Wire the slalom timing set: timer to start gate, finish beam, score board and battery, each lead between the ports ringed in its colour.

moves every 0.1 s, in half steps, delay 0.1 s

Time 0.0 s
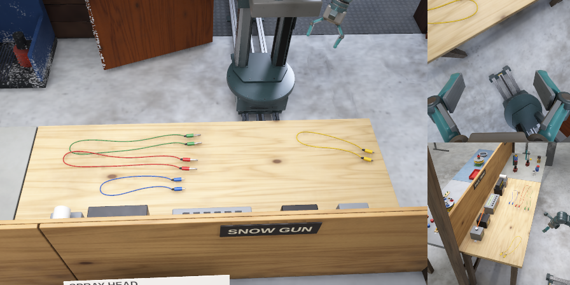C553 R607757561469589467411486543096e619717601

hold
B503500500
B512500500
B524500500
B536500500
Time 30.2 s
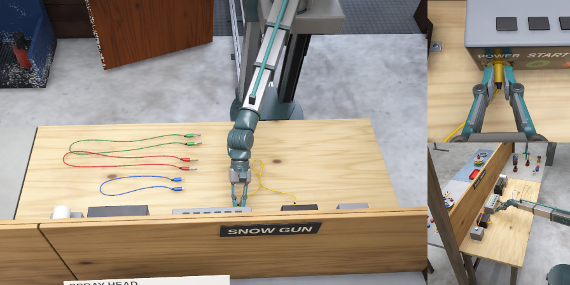C553 R528816418499568427400495496013e537772483

R499500498
hold
R499500498
hold
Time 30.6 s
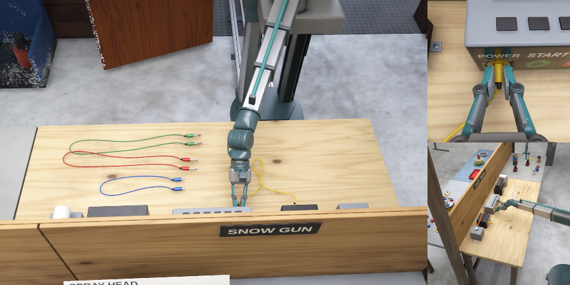C553 R528816418499568426400495496013e537773483

hold
R500500500
R499500504
hold
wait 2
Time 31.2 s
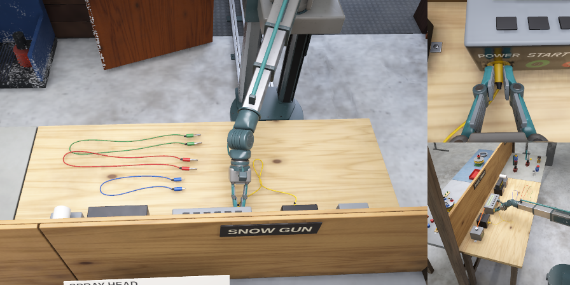C553 R528816418499567425400495496013e537773484

R501498502
R500498500500500500516
hold
hold
hold
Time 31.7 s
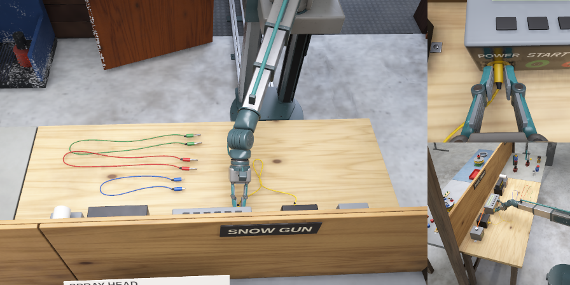C553 R528816418499567425400495496021e537773484

hold
hold
R500484511
R497468522
R484446538500492500500
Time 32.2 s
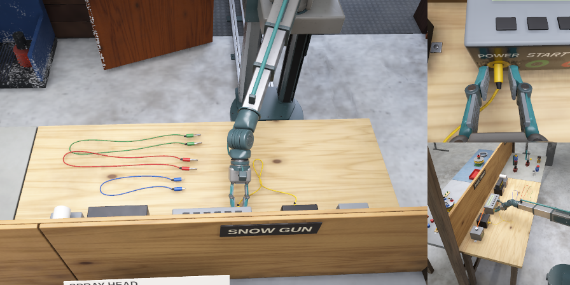C553 R528815419499567425400495496029e537772484

R464436549500480500500
R442432557501468497500
R424434559501458497500
R415440560501454497500
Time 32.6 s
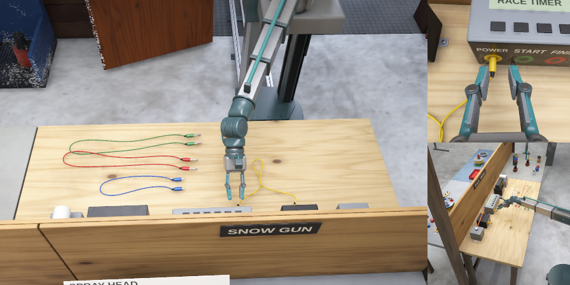C553 R525807425503567426401495491029e530764491

R411446555499452498500
R412456551499452498500
R413464546499450498500
R411472541501450497500
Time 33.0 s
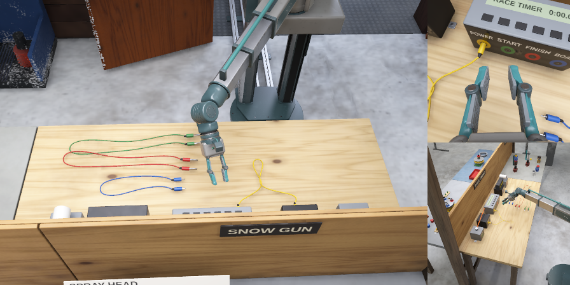C553 R510797435525567430407496463029e508756497

R410482539501450497500
R410490533501452497500
R410498528502452499500
R413506523502452499500
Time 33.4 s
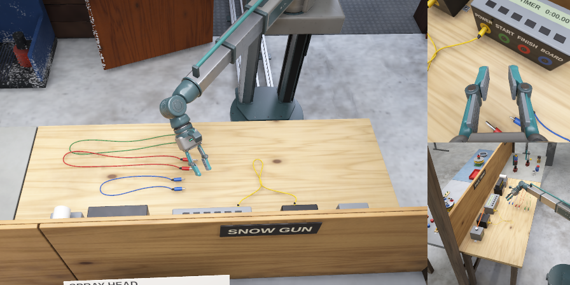C553 R495793442545567440421497438029e484753496

R411514519502452499500
R411524513502452499500
R412534508502452499500
R412544504502452499500
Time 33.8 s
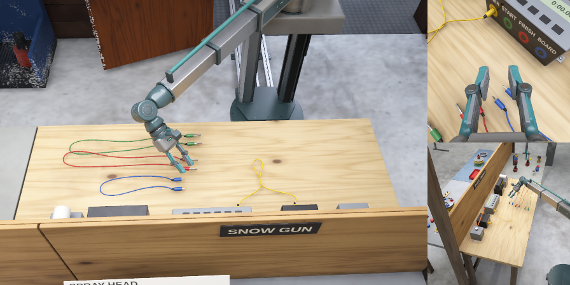C553 R480795445559567455441498419029e463755490

R413550500502452499500
R413556495504452499500
R417558494504454499500
R432552493502462499500
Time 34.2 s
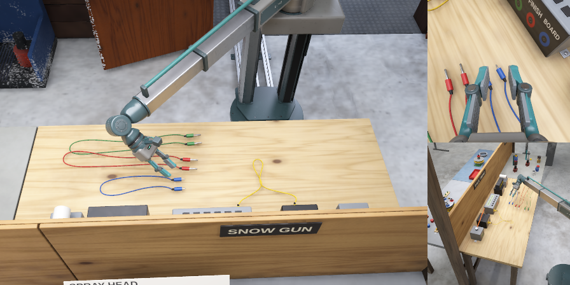C553 R466802446569567473465499406029e443762479

R450540492502472499500
R471524496500484500500
hold
hold
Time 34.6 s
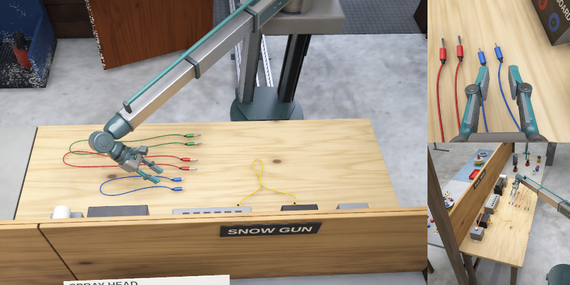C553 R456810445573567487483500401029e432768470

hold
hold
R518508496501492502500
R538518493501484502500
R561530487501476504500
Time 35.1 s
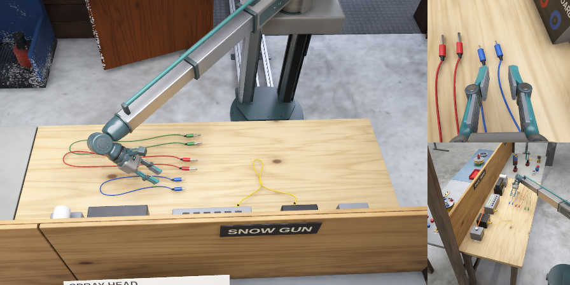C553 R456810445573567488484500401029e431769469

R573540484501470504500
R571546485499470504500
R564550488499472504500
R543550491
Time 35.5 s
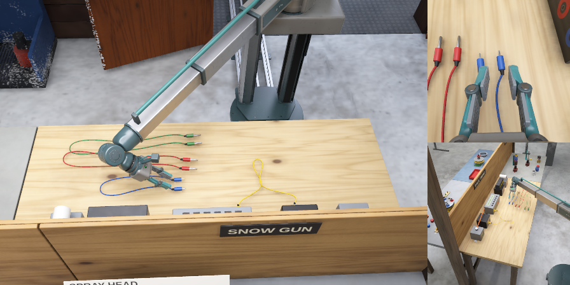C553 R467816442573568500500500400029e441773461

R526546495501490502500
R510532498
hold
hold
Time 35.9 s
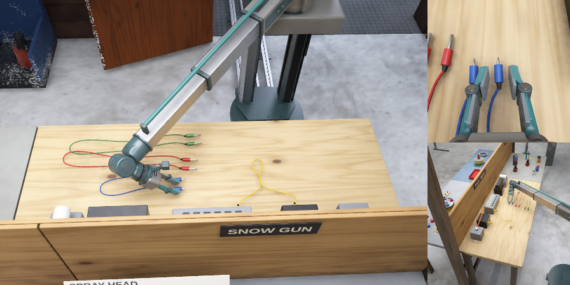C553 R472824441572569506508500400029e447780457

hold
R500500500500500500471
hold
hold
hold
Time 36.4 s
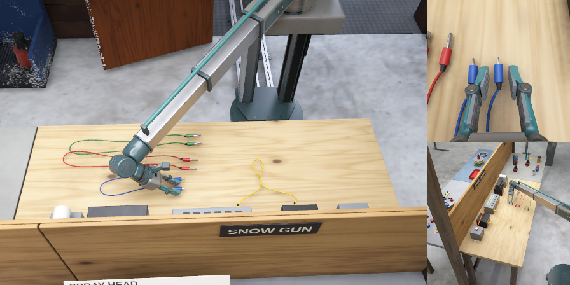C553 R473824441572569506508500400027e447780457

hold
hold
hold
hold
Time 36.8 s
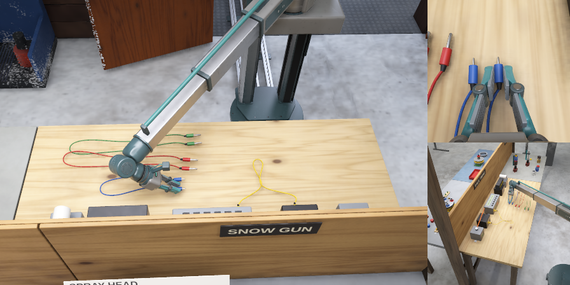C553 R473824441572569506508500400013e447780457

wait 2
R499476498
R497454497500504500500
R487440494498518501500
R478444493496532499500
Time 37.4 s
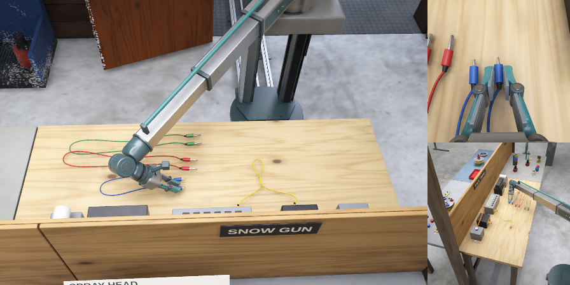C553 R472821441572569506508500400013e447778457

R471456491496542499500
R470466487496548499500
R469472486496550499500
R467476486494550500500
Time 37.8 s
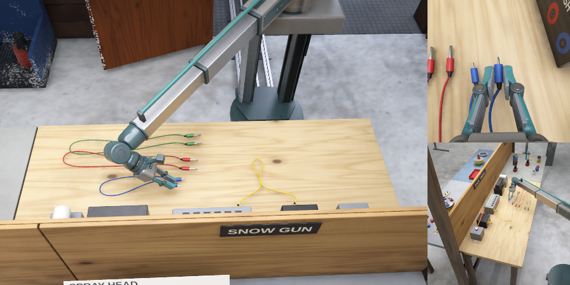C553 R468813440571569490487498401013e444770464

R466480487494550500500
R468482488494550502500
R467484486494550502500
R466486489494550502500
